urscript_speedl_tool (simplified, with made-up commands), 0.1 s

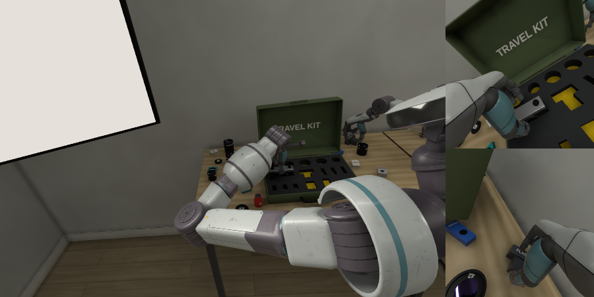R 653 763 1244, -1 100 0, -60 0 80, 36, tips 21 18 153, 21 95 155, 8 54 93. L 180 702 965, 3 100 1, -3 1 -100, 55, tips 21 -20 153, 34 -95 155, 9 -95 154. Base. Camera 1601, -7 51 86, 99 14 0

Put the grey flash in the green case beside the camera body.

right: speedl(in_tool([0.000, 0.000, 0.000, 0.00, 0.00, 0.00]), a=5)
right: rq_move(211)
right: set_thumb([0.000, 0.000, 0.000])
right: set_index([0.000, 0.000, 0.000])
right: set_middle([0.000, 0.000, 0.000])
left: speedl(in_tool([-0.135, -0.047, -0.118, 0.01, 0.00, -0.15]), a=5)
left: rq_move(98)
left: set_thumb([0.000, 0.029, 0.003])
left: set_index([0.000, -0.033, 0.000])
left: set_middle([0.000, -0.035, 0.000])
set_base([0.000, 0.000, 0.00])
